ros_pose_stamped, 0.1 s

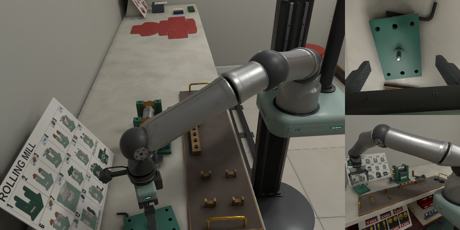R 467 -540 81, 0 0 -100, -97 -25 0, 110. Base. Camera 973 -439 718, -83 -3 -56, 1 100 -7
pose: {position: {x: 0.4674, y: -0.5402, z: 0.0808}, orientation: {x: 0.789, y: -0.614, z: -0.001, w: 0.001}}
gripper: {position: 0.1100}
base: {forward: 0.0000, left: 0.0000, turn_left: 0.000}

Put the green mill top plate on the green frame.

pose: {position: {x: 0.4713, y: -0.5411, z: 0.0791}, orientation: {x: 0.804, y: -0.595, z: -0.001, w: 0.001}}
base: {forward: 0.0001, left: 0.0000, turn_left: 0.000}
